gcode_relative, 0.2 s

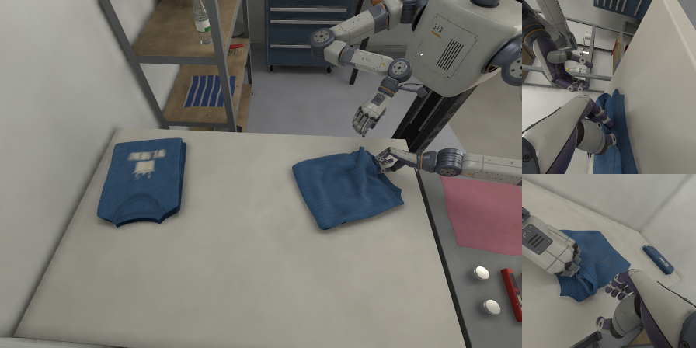R 393 34 888, 8 9 -99, 97 20 10, 47, tips 15 16 124, 21 78 126, 4 78 125, -12 78 121, -28 80 109. L 439 165 824, 66 -19 -73, 5 98 -21, 3, tips 15 -34 124, 16 -60 126, 6 -44 70, -10 -41 61, -21 -40 55. Base. Camera 1064 439 1641, -24 -48 -84, -88 48 -2

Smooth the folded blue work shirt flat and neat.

T1 G91 G1 X0.0 Y0.0 Z0.0 A0.0 B0.0 C0.0 S46.6
T2 G91 G1 X0.0 Y0.0 Z0.0 A0.0 B0.0 C0.0 S14.7
T2 M100 (thumb) 0.1 0.5 -0.3
T2 M100 (index) 0.9 -0.4 -1.2
T2 M100 (ring) 0.0 -0.1 -1.4
